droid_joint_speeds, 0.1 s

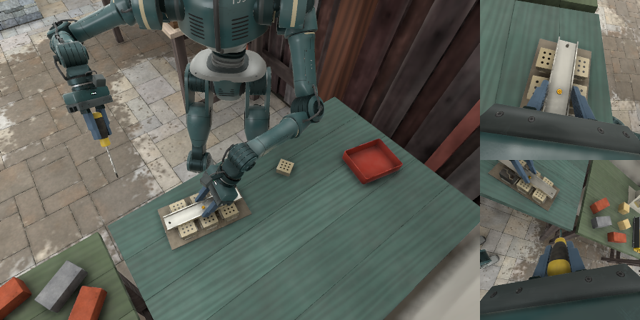R joints 17 68 -8 127 69 -74 145, 448 -293 209, 55 26 -79, 82 -33 46, 28. L joints 43 13 -47 78 -129 64 -20, 564 -11 42, 31 -53 -79, -86 -51 0, 45. Torso joints 425. Base. Camera 964 131 837, -59 -5 -81, -8 100 0

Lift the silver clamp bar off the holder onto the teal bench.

[-0.01, 0.01, 0.01, 0.01, 0.00, 0.00, 0.00, 1.00, 0.03, 0.01, 0.00, 0.04, 0.02, 0.05, 0.02, 0.68, 0.000, 0.000, 0.000, 0.00]
